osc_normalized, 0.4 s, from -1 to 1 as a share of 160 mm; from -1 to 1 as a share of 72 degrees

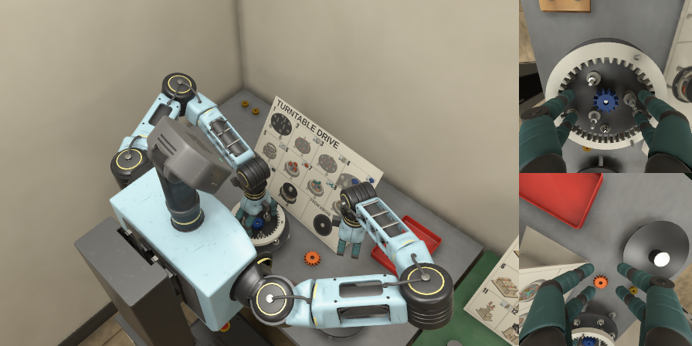R 393 -190 151, 0 0 -100, -87 -50 0, 30, tips 19 -23 131, 19 23 131, -19 23 131, -19 -23 131. L 305 72 102, 0 0 -100, 100 0 0, 84, tips 19 52 132, 19 -49 132, -19 -49 132, -19 51 132. Base. Camera -205 -506 1310, 42 45 -79, 70 -71 -4

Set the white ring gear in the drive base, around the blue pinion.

[0.000, 0.000, 0.000, 0.000, 0.000, 0.000, 0.47, 0.000, 0.000, 0.000, 0.000, 0.000, 0.000, 0.000, 0.000, 0.000, 0.000, 0.000, 0.000, 0.001, 0.000, -0.072, 0.000, 0.000, 0.000, -1.00, 0.000, 0.000, 0.000, 0.000, 0.000, 0.000, 0.000, 0.000, 0.000, 0.000, 0.000, 0.000, 0.000, 0.000, 0.000]
